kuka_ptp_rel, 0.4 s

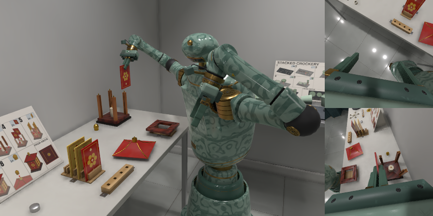R joints 109 96 -60 84 -96 120 -88, 422 -526 343, 47 54 -70, 76 -65 0, 3. L joints 89 105 -21 139 -106 127 -23, 306 374 329, 43 0 -90, -32 -93 -15, 110. Torso joints 214. Base. Camera 604 1119 649, -23 -91 -33, -97 26 -2

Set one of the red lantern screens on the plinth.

R: PTP_REL {A1 -0.16, A2 -1.62, A3 -0.42, A4 1.84, A5 1.48, A6 -3.56, A7 4.30}
R: GRIP(0.2)
L: PTP_REL {A1 -0.02, A2 -0.01, A3 -0.08, A4 -0.04, A5 -0.04, A6 -0.06, A7 -0.01}
